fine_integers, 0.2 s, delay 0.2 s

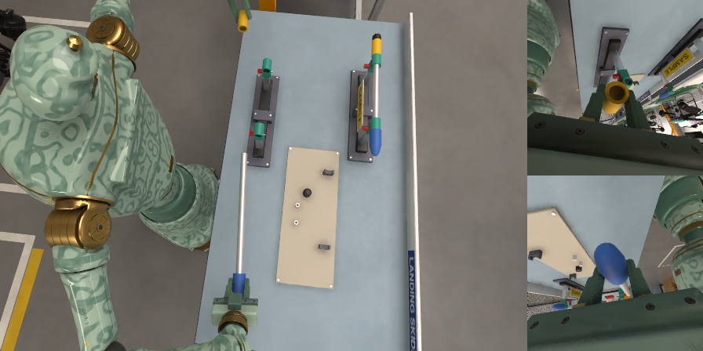R 394 -364 1033, 0 65 -76, -100 0 0, 35. L 377 470 1101, 33 -59 -74, 91 -1 41, 30. Base. Camera 461 -309 1933, -1 28 -96, 100 2 0
39422,-36383,103256,-18109,18129,6604,3467,37732,46999,110104,18264,15664,-1897,3026,0,0,0

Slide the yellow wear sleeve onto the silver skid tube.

39442,-36358,103299,-18086,18099,6640,5,37754,47012,110102,18269,15654,-1909,0,3680,6255,-787
